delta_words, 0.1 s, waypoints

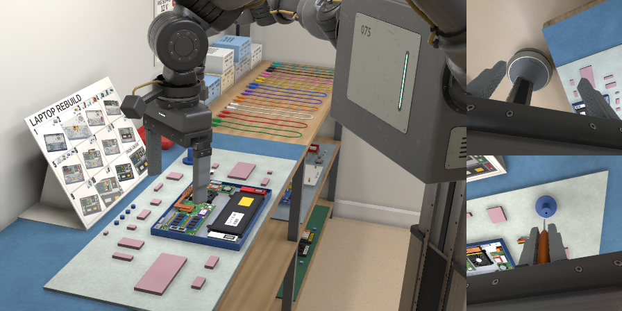R -95 631 1825, 1 100 -2, 25 1 97, 14. L -68 395 881, 0 100 0, -62 0 79, 110. Base. Camera 766, 2 37 93, 100 -4 0

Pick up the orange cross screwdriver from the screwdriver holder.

R right 14 up 4 near 30 ccw 13 close 14 L down 1 cw 1 B500500500
